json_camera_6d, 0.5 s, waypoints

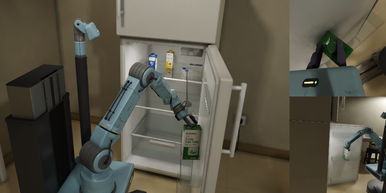R 248 151 1435, 58 77 -26, -67 27 -69, 38. Base. Camera 1401, 3 -92 -39
{"arm": {"position": [0.248, 0.151, 1.435], "rotation": [0.460, -0.579, -0.673, -0.670, 0.270, -0.691], "gripper": 0.038}, "base": [0.000, 0.000, 0.000]}

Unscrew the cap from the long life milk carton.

{"arm": {"position": [0.248, 0.149, 1.441], "rotation": [0.358, -0.544, -0.759, -0.823, 0.201, -0.532], "gripper": 0.001}, "base": [0.000, 0.000, 0.000]}
